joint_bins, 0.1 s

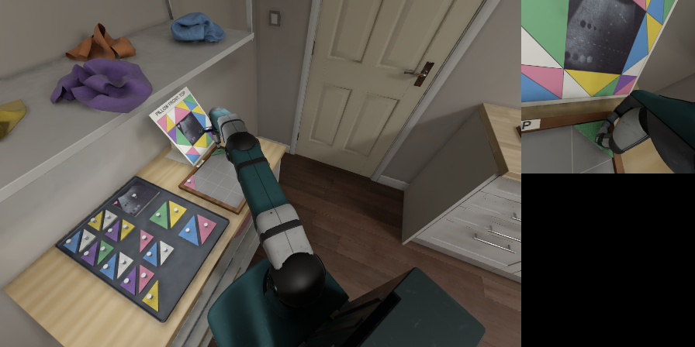R joints 12 72 40 44 4, 786 -142 41, -22 9 -97, 93 -27 -24, 4, tips 15 32 124, 16 58 125, 7 43 71. Torso joints 641. Base. Camera 4 129 769, 54 -37 -76, -56 -83 0

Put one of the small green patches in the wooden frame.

128 128 128 128 128 19 128 126 128 128 130 128 128 128 128 128 128 128 128
